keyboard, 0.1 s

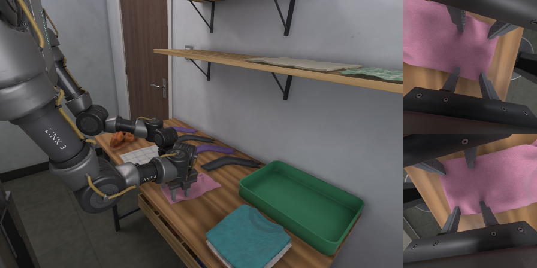R -55 570 662, -7 99 13, 86 0 51, 45. L -109 570 736, 6 99 -10, -86 0 -51, 45. Base. Camera 585, 2 41 91, 100 -5 0

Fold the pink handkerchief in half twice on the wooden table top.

R> x4 L> x3
